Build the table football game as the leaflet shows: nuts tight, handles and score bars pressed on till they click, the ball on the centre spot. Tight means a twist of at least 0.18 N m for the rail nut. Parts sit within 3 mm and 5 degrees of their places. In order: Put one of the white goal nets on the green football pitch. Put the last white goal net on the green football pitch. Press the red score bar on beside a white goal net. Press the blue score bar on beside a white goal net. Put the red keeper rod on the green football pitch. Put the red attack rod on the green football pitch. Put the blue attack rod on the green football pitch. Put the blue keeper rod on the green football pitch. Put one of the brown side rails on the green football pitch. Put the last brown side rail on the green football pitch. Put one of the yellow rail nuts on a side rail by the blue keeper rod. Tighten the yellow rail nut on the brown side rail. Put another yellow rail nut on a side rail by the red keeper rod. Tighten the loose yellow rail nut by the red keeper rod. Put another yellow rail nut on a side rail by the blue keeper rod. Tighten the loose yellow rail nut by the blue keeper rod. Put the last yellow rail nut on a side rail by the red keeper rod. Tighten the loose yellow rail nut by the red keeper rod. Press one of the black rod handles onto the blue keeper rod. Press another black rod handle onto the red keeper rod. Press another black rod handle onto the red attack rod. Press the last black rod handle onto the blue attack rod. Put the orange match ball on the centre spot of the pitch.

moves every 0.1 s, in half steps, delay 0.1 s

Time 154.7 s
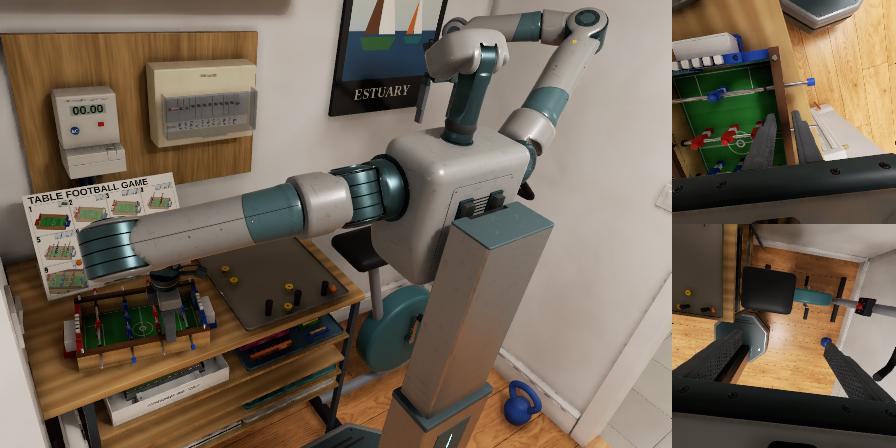C533 R599636632500600500582500557128e675551597 L427753488501600501542500409025e428634420

hold
hold
hold
hold
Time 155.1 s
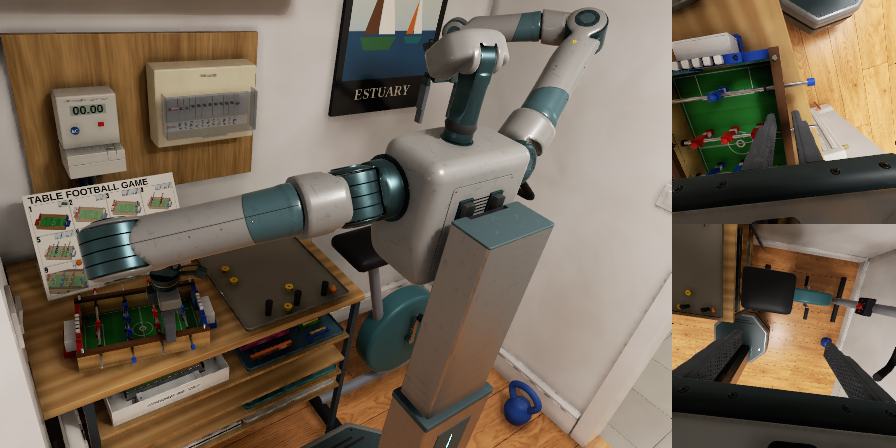C533 R599636632500600500582500557128e675551597 L427753488501600501542500409025e428634420

hold
hold
hold
hold
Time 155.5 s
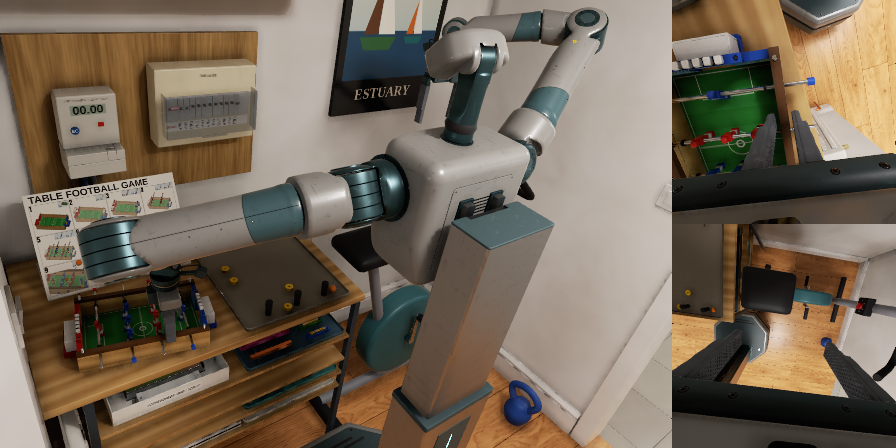C533 R599636632500600500582500557128e675551597 L427753488501600501542500409025e428634420

hold
hold
hold
hold
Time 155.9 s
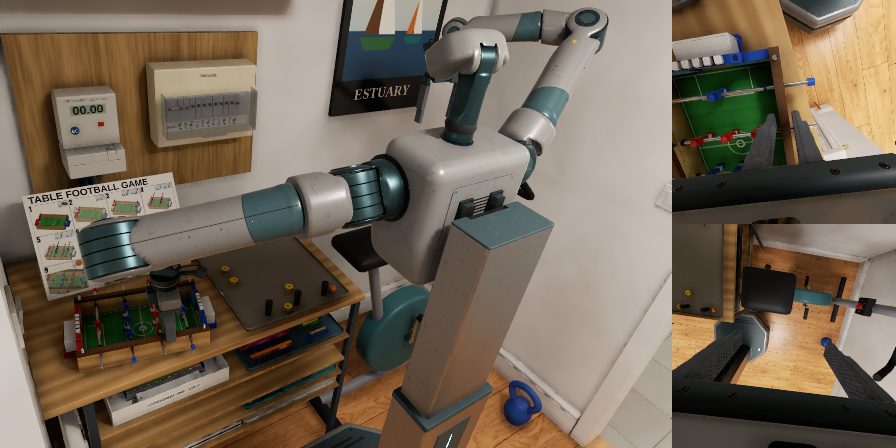C533 R599636632500600500582500557128e675551597 L427753488501600501542500409025e428634420

hold
hold
hold
hold
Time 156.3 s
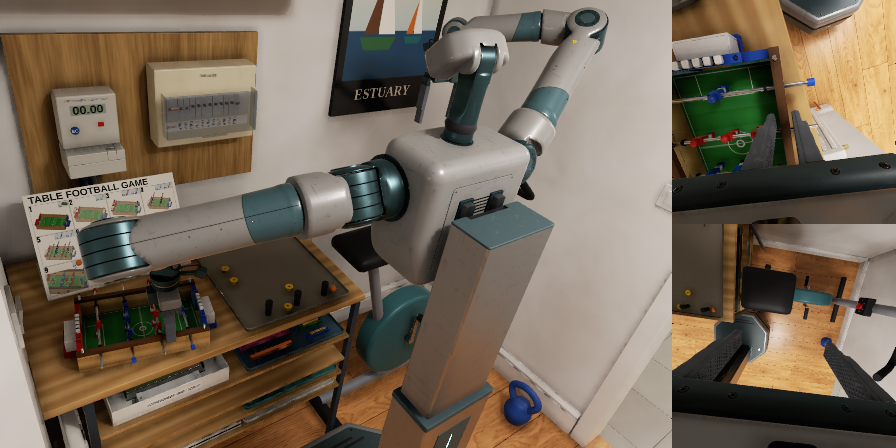C533 R599636632500600500582500557128e675551597 L427753488501600501542500409025e428634420

hold
hold
hold
hold
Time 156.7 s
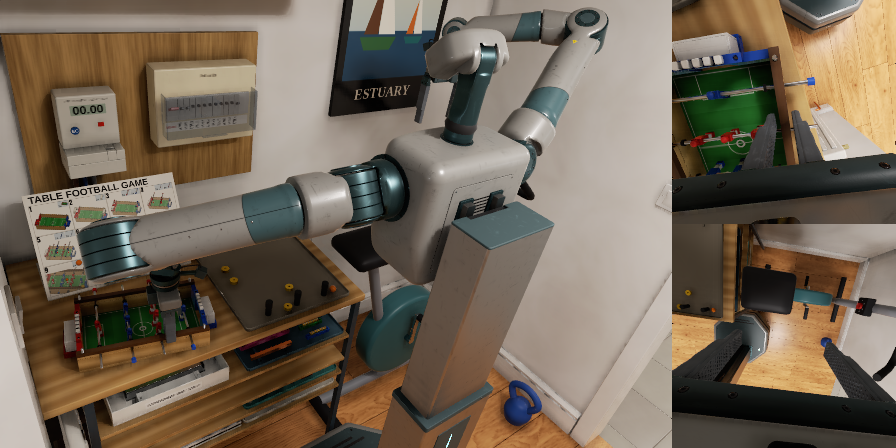C533 R599636632500600500582500557128e675551597 L427753488501600501542500409025e428634420

hold
hold
hold
hold
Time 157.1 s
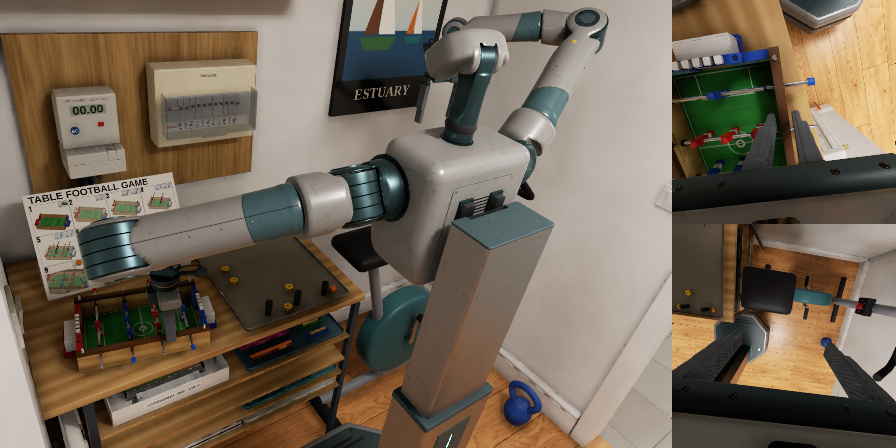C533 R599636632500600500582500557128e675551597 L427753488501600501542500409025e428634420

hold
hold
hold
L502494498
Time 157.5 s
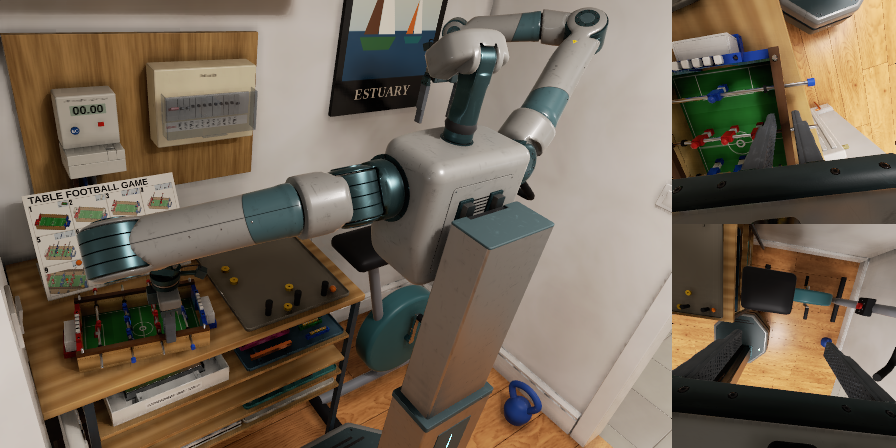C533 R599636632500600500582500557128e675551597 L427753488501600501542500409025e428634420

L502480498
L502462502
L508438513
L515420532500498500500
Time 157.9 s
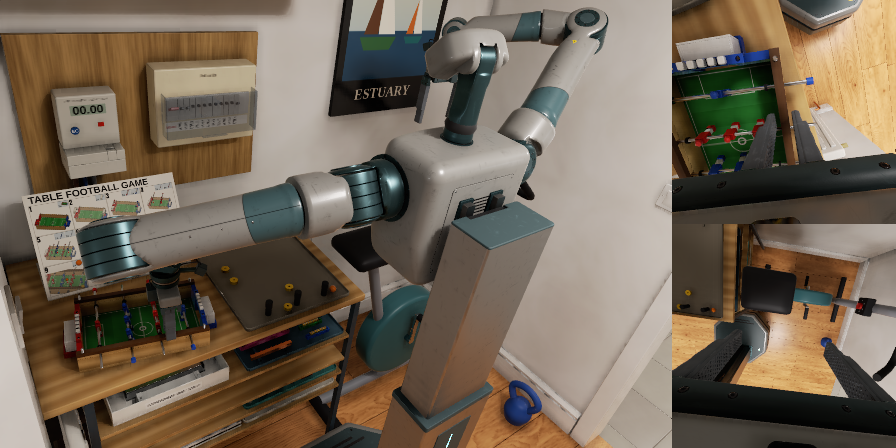C533 R599636632500600500582500557128e675551597 L427749489501600501542500409025e429633419

L529418570500494500500
L545430606500492500515e473510573
L555452637500490502500
L562474650500490502500
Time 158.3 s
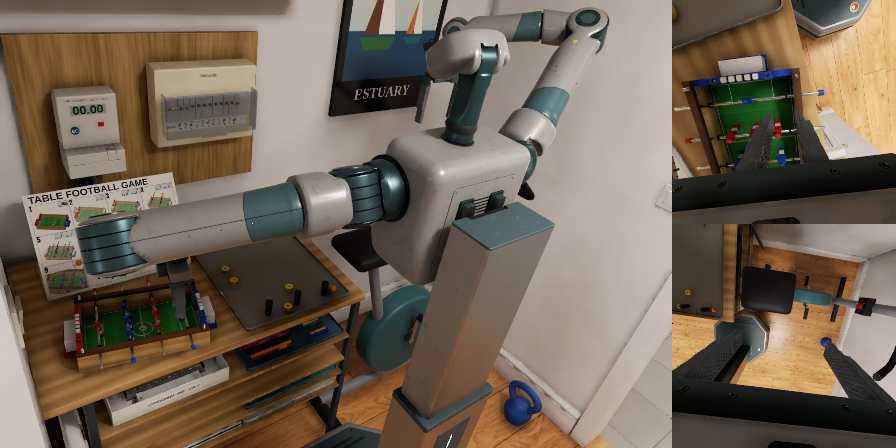C533 R599636631500600500582500557128e675551597 L431738498501600501544500410033e427632422

L562494656498490500500
L564508656500490500500
L564522654500488500500e490554670
L566534652500488502500e502556670
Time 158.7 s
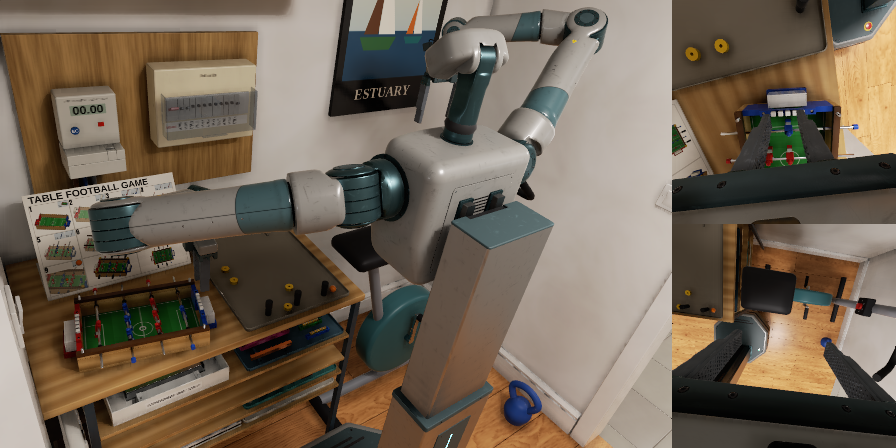C533 R599636632500600500582500557128e675551597 L441736526501600500550500413040e422639445

L564548650500490502500e514556668
L561560644500490502500e527562660
L552576630502492502500e536564642
L545586608502492502500
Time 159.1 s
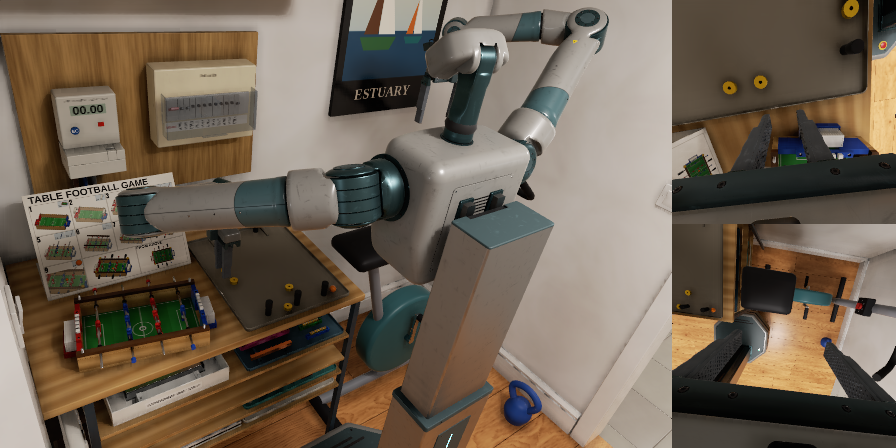C533 R599636632500600500582500557128e675551597 L451745551500600499555499416040e423648472

L531582572
L518566540
L506542513
L502520502502500500500
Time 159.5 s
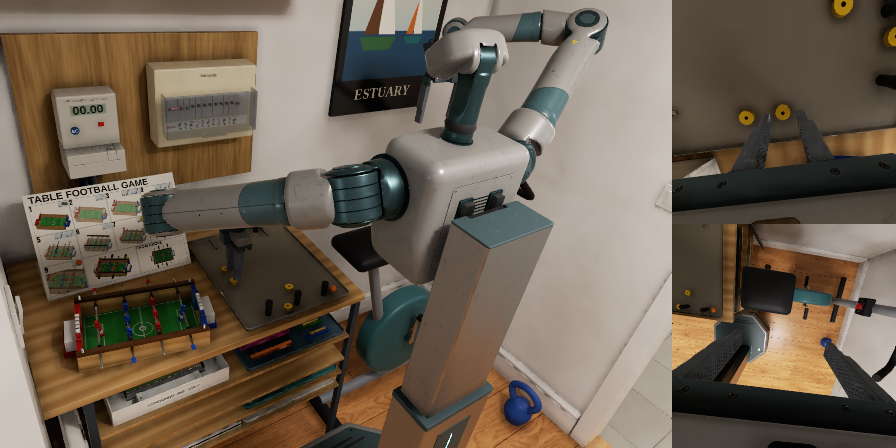C533 R599636632500600500582500557128e675552596 L456756563500600500557500418040e429657488

L500506498
hold
hold
hold
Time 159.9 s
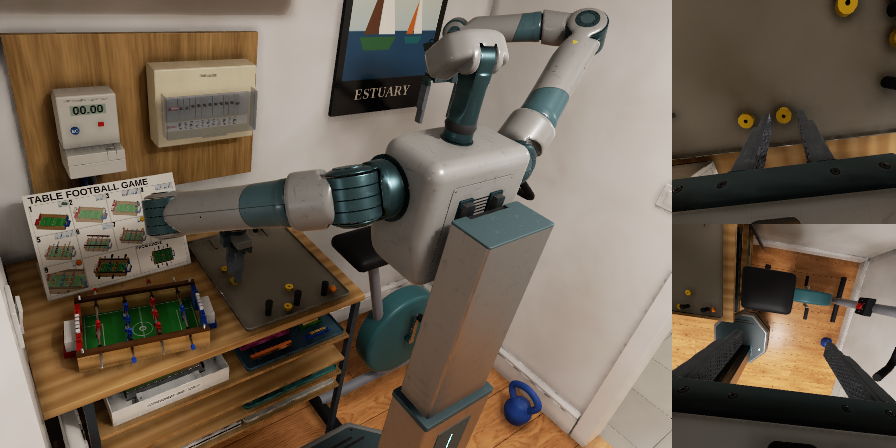C533 R599636632500600500582500557128e675552596 L456759563500600500557500418040e430659489

hold
hold
L499498496
hold
